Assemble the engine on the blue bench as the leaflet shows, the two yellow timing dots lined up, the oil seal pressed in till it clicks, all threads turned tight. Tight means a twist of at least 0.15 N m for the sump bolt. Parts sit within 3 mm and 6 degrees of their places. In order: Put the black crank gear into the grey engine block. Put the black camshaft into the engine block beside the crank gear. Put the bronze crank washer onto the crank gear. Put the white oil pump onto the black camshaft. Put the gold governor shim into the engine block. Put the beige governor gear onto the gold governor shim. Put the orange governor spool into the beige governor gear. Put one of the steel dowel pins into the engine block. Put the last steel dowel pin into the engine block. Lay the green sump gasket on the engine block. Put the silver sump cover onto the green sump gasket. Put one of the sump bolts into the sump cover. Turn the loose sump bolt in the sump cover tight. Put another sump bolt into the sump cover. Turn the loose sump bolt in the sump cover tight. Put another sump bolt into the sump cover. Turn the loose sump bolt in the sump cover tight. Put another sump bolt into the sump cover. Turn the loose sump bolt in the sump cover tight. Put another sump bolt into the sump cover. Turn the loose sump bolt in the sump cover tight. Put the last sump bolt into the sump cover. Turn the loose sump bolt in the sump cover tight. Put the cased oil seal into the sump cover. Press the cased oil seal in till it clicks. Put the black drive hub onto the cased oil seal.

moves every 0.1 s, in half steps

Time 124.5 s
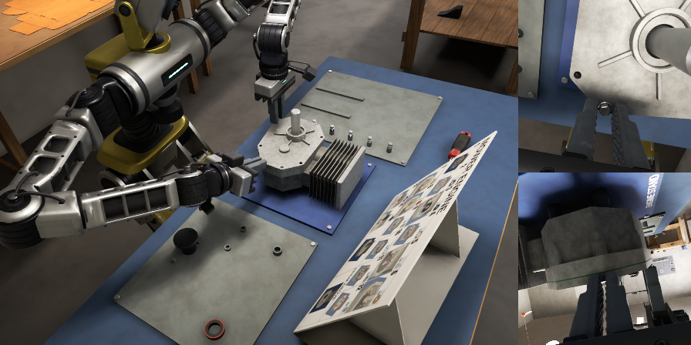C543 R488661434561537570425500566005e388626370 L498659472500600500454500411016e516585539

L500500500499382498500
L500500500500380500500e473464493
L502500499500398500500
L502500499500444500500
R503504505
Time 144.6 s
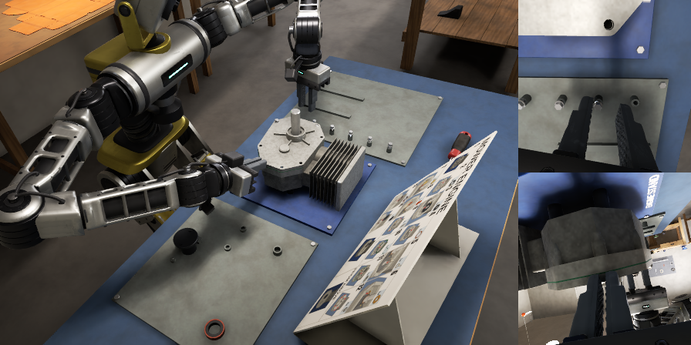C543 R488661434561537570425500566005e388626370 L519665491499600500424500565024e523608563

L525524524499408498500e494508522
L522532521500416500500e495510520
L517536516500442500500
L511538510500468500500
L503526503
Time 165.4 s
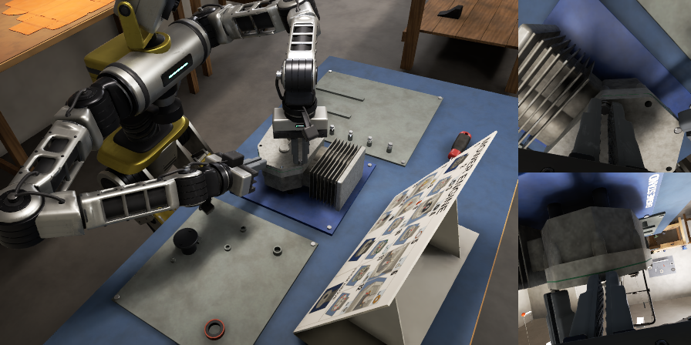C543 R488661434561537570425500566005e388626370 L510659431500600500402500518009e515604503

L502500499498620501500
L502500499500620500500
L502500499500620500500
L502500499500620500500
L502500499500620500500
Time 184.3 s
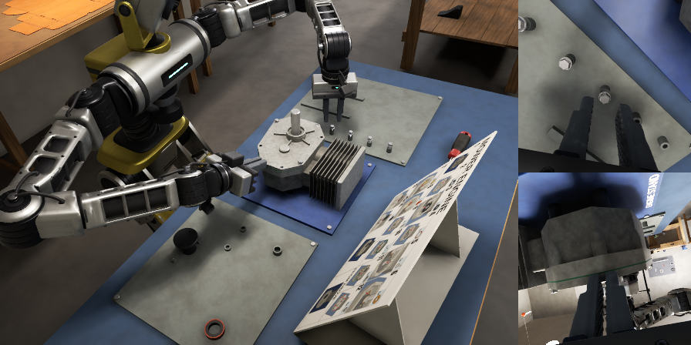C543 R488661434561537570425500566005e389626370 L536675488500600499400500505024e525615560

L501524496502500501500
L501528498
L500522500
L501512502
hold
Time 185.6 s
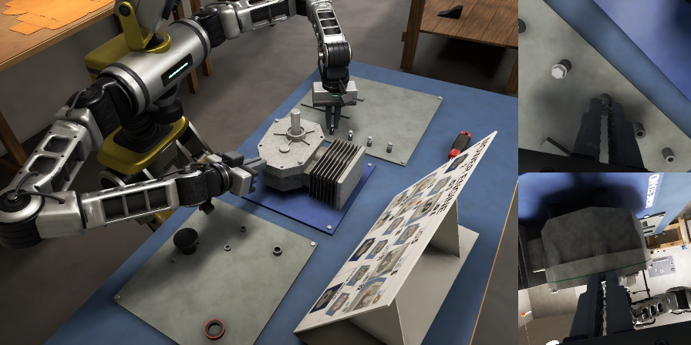C543 R488661434561537570425500566005e389626370 L536680488500600501400500505009e526617559

L502480501
L500460500500498500500
L496436499500488500500
L491418496500476500500e493460498
L481418493500450500500e492454494
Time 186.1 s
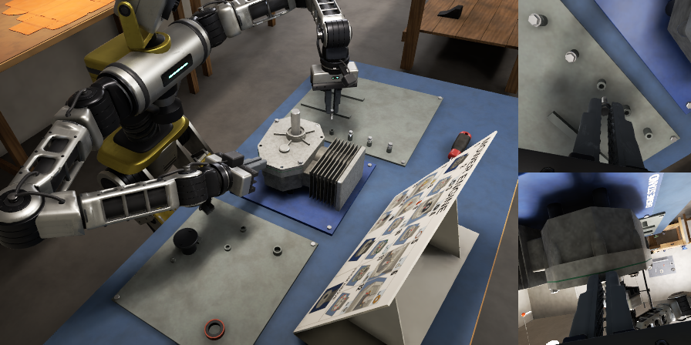C543 R488661434561537570425500566005e389626370 L535665487500600500400500491009e525612559

L472428487500424500500
L465448485501414502500
L465466485501410502500
L465478485500410500500
L467484484500410500500e493472488
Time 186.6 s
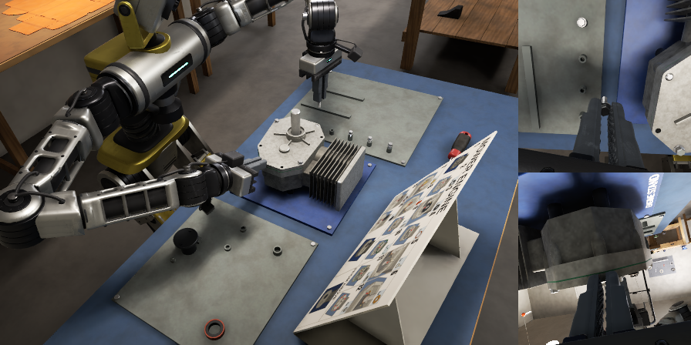C543 R488661434561537570425500566005e389626370 L525653483500600500438500421009e523603555

L467490484500408500500e492472486
L465492485500408500500e494474485
L465494485498410501500e494476485
L467494484499410502500e491474484
L467494484501408502500
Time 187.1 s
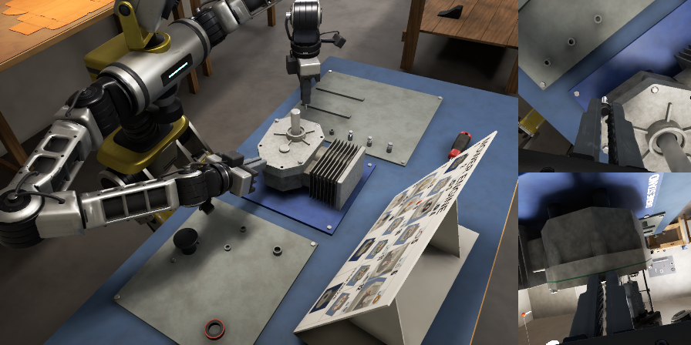C543 R488661434561537570425500566005e389626370 L516651478499600499519499402009e521596552

L467494484500410500500
L467496484500414500500
L469498485501420502500
L479508491501440502500
L488516495498464501500
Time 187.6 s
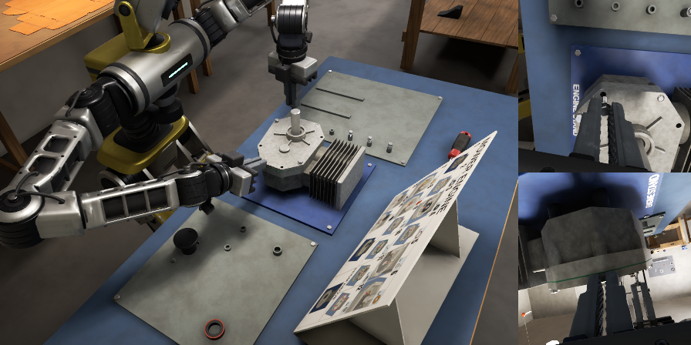C543 R488661434561537570425500566005e389626370 L508652475500600499577500436009e519590547

L495512497498484501500
hold
hold
hold
L501510502502500499500
L501518504
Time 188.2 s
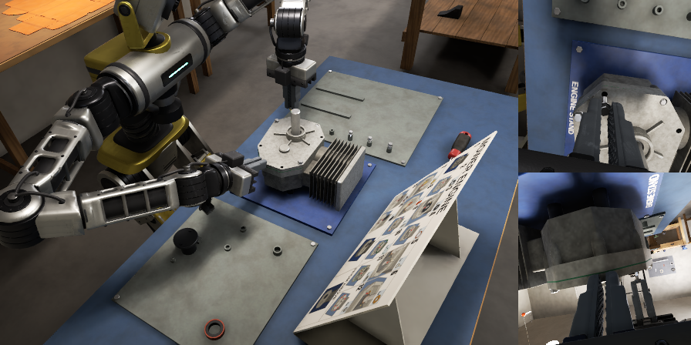C543 R488661434561537570425500566005e389626370 L508653475500600499579500439009e519590546

L503522503501500498500
L502524501
L500522500
L500518500
hold
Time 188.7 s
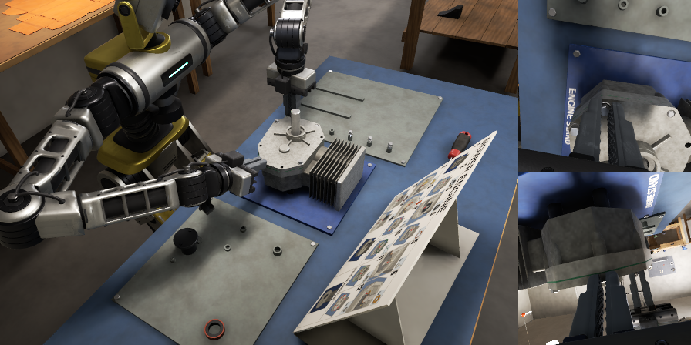C543 R488661434561537570425500566005e389626370 L508659475501600500579499439009e520592545

hold
L501502502500548500500
L501502502501596502500e506516500
L501502502502614501500
L501502502502614499500
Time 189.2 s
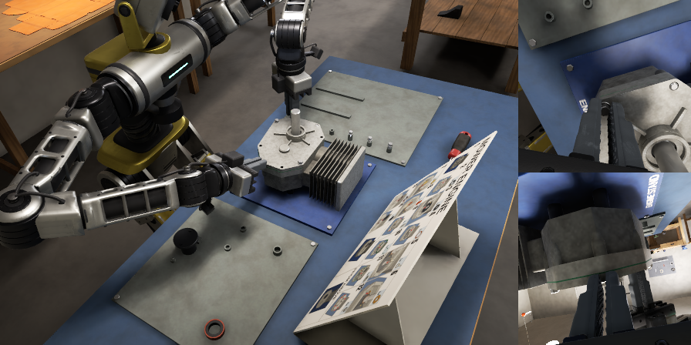C543 R488661434561537570425500566005e388626370 L508659475500600500534500406009e521595545

L501502502500616500500
L501502502500616500500
L501502502500616500500e507516502
L501502502500616500500
L501502502502614499500
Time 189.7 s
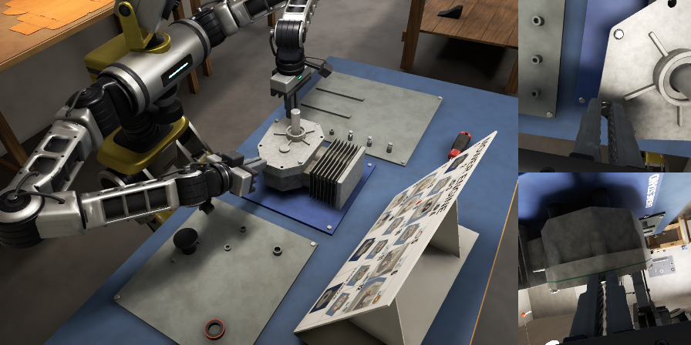C543 R488661434561537570425500566005e389626370 L508659475501600500433500426009e524600545

L501502502502614499500
L501502502502616499500
L501502502500616500500e504514499
L501502502501616502500
L501502502502616499500
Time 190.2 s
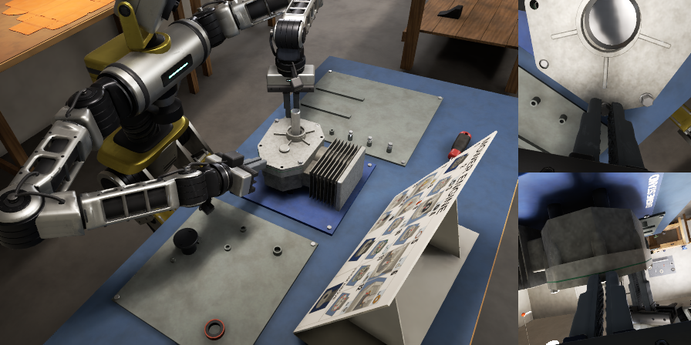C543 R488661434561537570425500566005e389626370 L508659475500600500403500524009e525605545

L501502502502614499500
L501502502502614499500e504512499
L501502502501616502500
L501502502502616501500
L502502501502616499500
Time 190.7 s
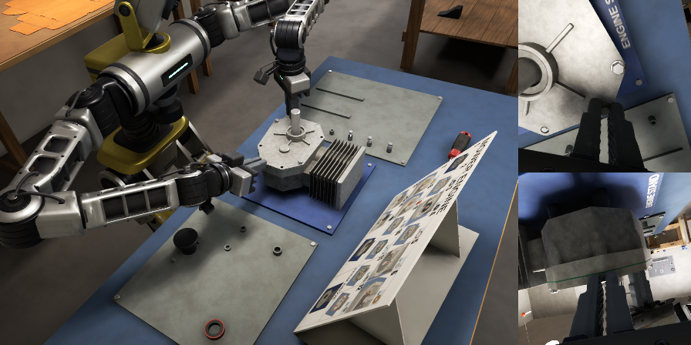C543 R488661434561537570425500566005e389626370 L508659475500600500476500597009e527610544

L502502501500616500500e502510499
L502502501500614500500
L502500501502614499500
L502500501502616499500
L502500501500616500500
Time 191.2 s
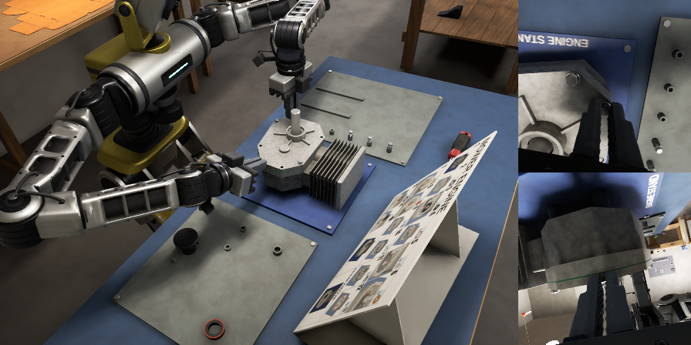C543 R488661434561537570425500566005e389626370 L508659475500600500574500567009e527614544

L502500501500616500500e501510498
L502500501502608499500
L501500502502568499500
hold
hold
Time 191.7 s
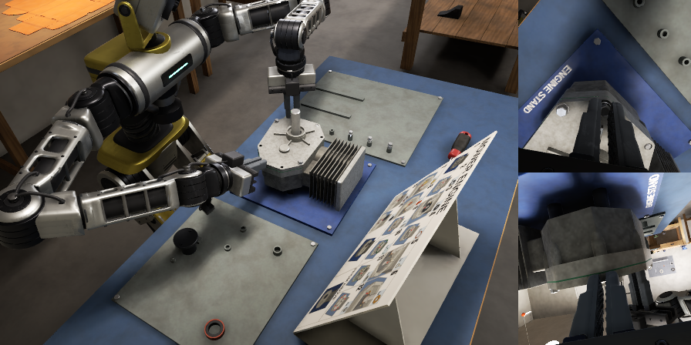C543 R488661434561537570425500566005e389626370 L508659475500600500600500500009e528616543

L501500502500500500500
hold
L501500502500500500510
L501500502500500500507
hold
hold
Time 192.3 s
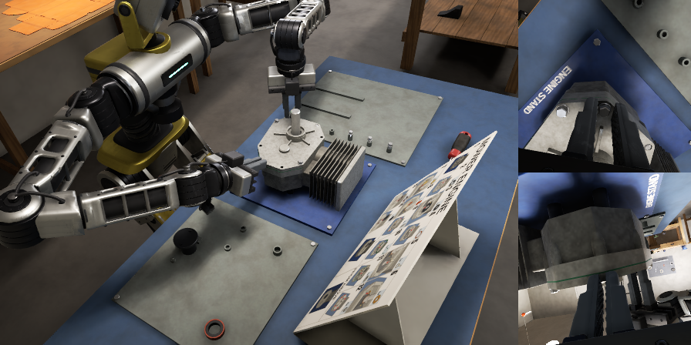C543 R488661434561537570425500566005e389626370 L508659475500600500600500500016e528616543

L502500499500494500500
L502500499500468500500
L500500500500436500500
L500500500500408500500e497482505
L500500500500390500500
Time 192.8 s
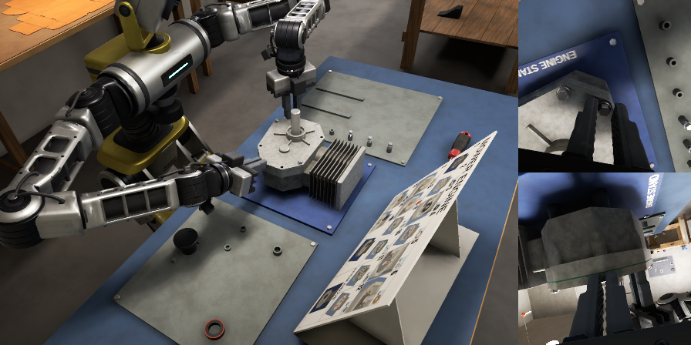C543 R488661434561537570425500566005e388626370 L508659475500600500586499551016e527614544

L500500500500382500500
L500500500498380501500
L502500501498380499500
L502500501500380500500e497482503
L500500500500380500500
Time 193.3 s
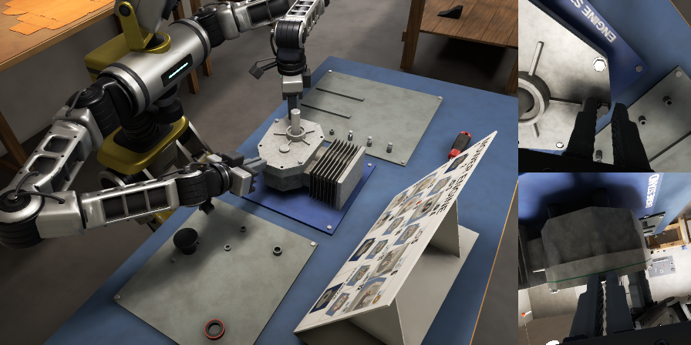C543 R488661434561537570425500566005e388626370 L508659475500600500491500600016e527611544

L500500500500380500500
L501500502500380500500
L500500500498380501500e495480503
L500500500498380499500
L501500502500380500500
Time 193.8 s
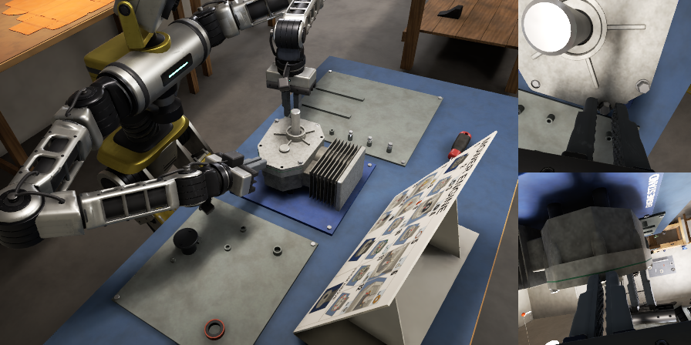C543 R488661434561537570425500566005e389625370 L508659475501600500406501535016e526606545

L501500502500380500500
L502498499500380500500e494482502
L500500500500380500500
L500500500498380501500
L501500502499380498500e492478502
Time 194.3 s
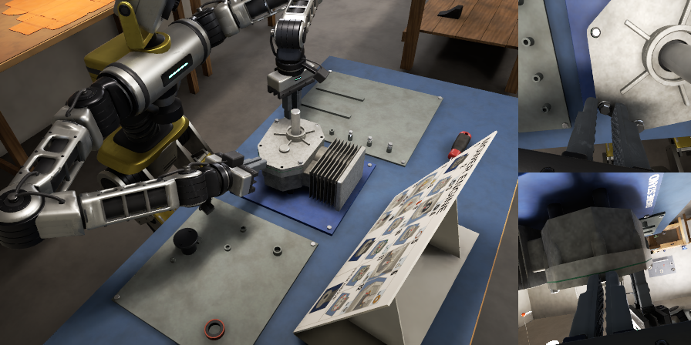C543 R488661434561537570425500566005e389626370 L508659475500600500428500430016e524602545

L502498499500380500500
L500500500500380500500e490474501
L501500502500380500500
L501500502500380500500
L502500499500388500500
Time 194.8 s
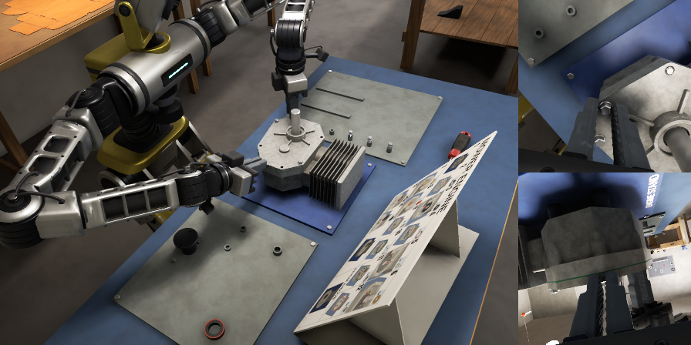C543 R488661434561537570425500566005e389626370 L508659475500600500531500405016e522596545

L502500499500430500500
hold
L501500502500496500500
hold
L500500500
L500500500500500500484
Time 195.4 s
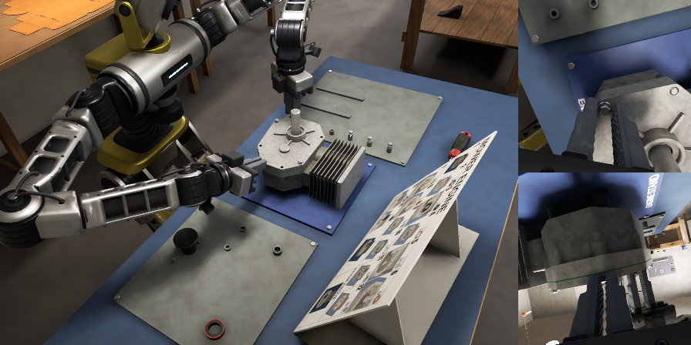C543 R488661434561537570425500566005e389626370 L508659475500600500550500414016e521594545

hold
hold
hold
L501500502500506500500
L501500502500534500500
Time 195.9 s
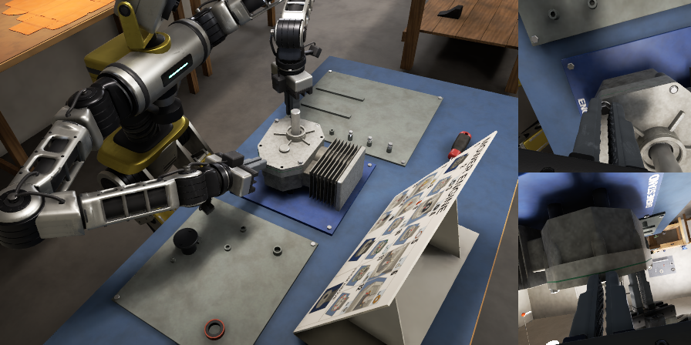C543 R488661434561537570425500566005e389626370 L508659475500600500546500411009e521594545

L501500502500564500500e504508501
L501500502500592500500
L501502502500612500500
L501502502500620500500
L501502502500620500500e506518500
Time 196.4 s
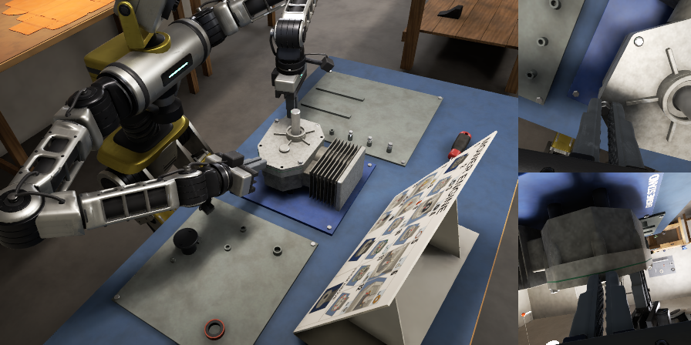C543 R488661434561537570425500566005e389626370 L508659475501600500455500411009e523599545

L501502502502620499500
L501502502502620499500
L501502502502620501500
L501502502501620502500
L501502504501620502500e504514501
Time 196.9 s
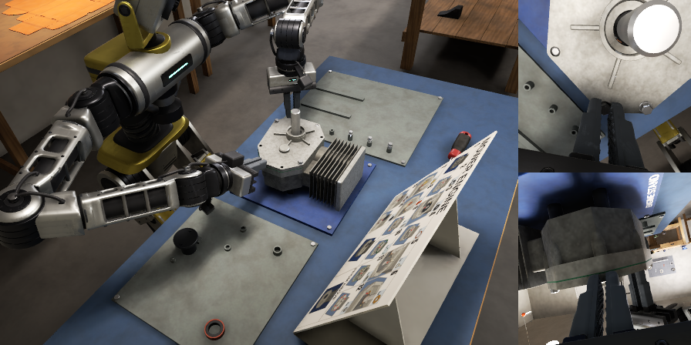C543 R488661434561537570425500566005e389626370 L508659475500600500400500502009e525605545

L501502504500620500500
L501502504502620499500
L501502504502620499500
L503502503502620499500
L502502501502620499500e504514499
